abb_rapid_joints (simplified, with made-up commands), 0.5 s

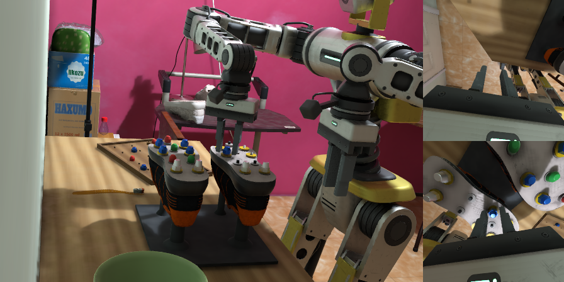R joints 96 18 -98 108 -86 82 -140, 358 -8 990, -1 1 -100, 76 -65 -1, 27. L joints 46 83 -34 123 -87 103 30, 330 359 1047, 0 0 -100, -14 -99 0, 30. Torso joints 458. Base. Camera 892 1043 1350, -41 -87 -28, -91 39 12
T_ROB_R: MoveAbsJ [95.6,17.8,-98.4,108.1,-86.5,81.6,-140.1], v10, fine, tool0;
T_ROB_R: g_MoveTo 27.0;
T_ROB_L: MoveAbsJ [46.4,82.8,-34.4,123.0,-87.4,102.8,29.9], v10, fine, tool0;
T_ROB_L: g_MoveTo 30.4;
Set_torso [458.0];
Set_base [0.0,0.0,0.0];

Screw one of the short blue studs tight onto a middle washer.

T_ROB_R: MoveAbsJ [95.7,17.7,-98.4,108.1,-86.5,81.6,-139.7], v10, fine, tool0;
T_ROB_R: g_MoveTo 0.0;
Set_base [-0.1,0.0,0.0];
